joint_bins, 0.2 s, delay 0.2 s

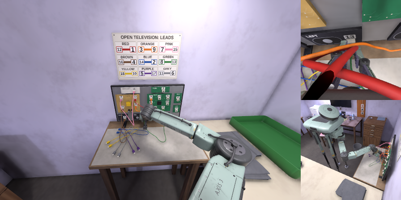R joints 57 93 -87 109 61 -62 64, 870 6 88, 69 10 -72, -1 -99 -15, 13. Torso joints 609. Base. Head -3 27. Camera 247 -5 568, 89 -5 -45, -5 -100 0

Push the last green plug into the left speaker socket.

128 128 127 128 125 130 129 1 126 128 128 128 128 128
